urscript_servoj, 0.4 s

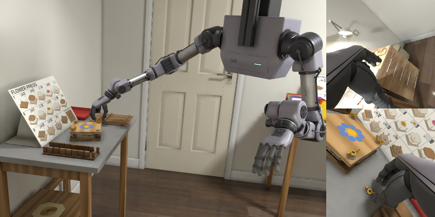R joints -13 59 68 63 -30 4, 365 -727 45, 0 0 -100, 92 -38 0, 25, tips 15 27 125, 22 67 125, 5 67 125, -11 40 66, -27 37 59. L joints -14 11 133 0 -69 0, 419 324 179, 23 18 -96, -97 9 -22, 96, tips 15 12 123, 26 -105 124, 5 -106 125, -16 -106 122, -40 -102 103. Torso joints 545. Base. Camera 1273 694 606, -68 -68 -28, -72 69 6
servoj([-0.2262, 1.0361, 1.1925, 1.1015, -0.5223, 0.0694]) # right
rq_move(188) # right
set_thumb([0.015, 0.027, 0.125]) # right
set_index([0.022, 0.067, 0.125]) # right
set_middle([0.005, 0.067, 0.125]) # right
set_ring([-0.011, 0.040, 0.066]) # right
set_little([-0.027, 0.037, 0.059]) # right
servoj([-0.2476, 0.1937, 2.3289, -0.0057, -1.2034, -0.0008]) # left
rq_move(0) # left
set_thumb([0.015, 0.012, 0.123]) # left
set_index([0.026, -0.105, 0.124]) # left
set_middle([0.005, -0.106, 0.125]) # left
set_ring([-0.016, -0.106, 0.122]) # left
set_little([-0.040, -0.102, 0.103]) # left
set_torso([0.545])
set_base([0.000, 0.000, 0.0000])

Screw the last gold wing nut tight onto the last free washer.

servoj([-0.1631, 0.9481, 1.1354, 0.9895, -0.5254, 0.1035]) # right
set_little([-0.027, 0.038, 0.058]) # right
servoj([-0.2472, 0.1919, 2.3288, -0.0062, -1.2037, -0.0020]) # left
